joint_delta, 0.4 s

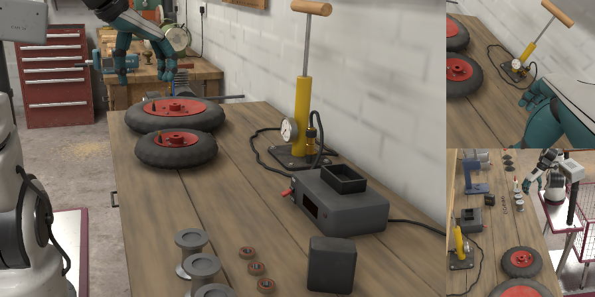R joints -82 -16 -15 126 -41 49 69, 505 216 305, 0 0 -100, 94 34 0, 70, tips 15 5 125, 21 90 125, 4 91 125, -12 93 122. Camera 418 -673 491, 26 90 -36, 96 -27 1

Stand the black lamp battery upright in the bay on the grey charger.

R497435334573495373289505t500496500i500502500m500501500r500500500
